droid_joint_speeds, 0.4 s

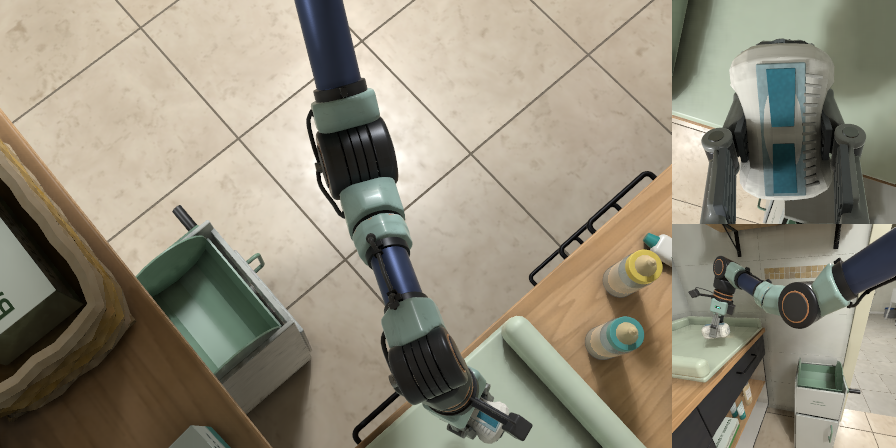R joints 25 51 62 17 -96 -41, 625 -219 969, 38 14 -91, 34 -94 0, 40. Torso joints 327. Base. Camera 540 -368 2084, -21 16 -96, 65 76 -2

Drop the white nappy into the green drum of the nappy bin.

[0.17, -0.22, 0.45, -0.04, -0.34, 0.01, 0.60, 0.000, 0.000, 0.000, 0.000]
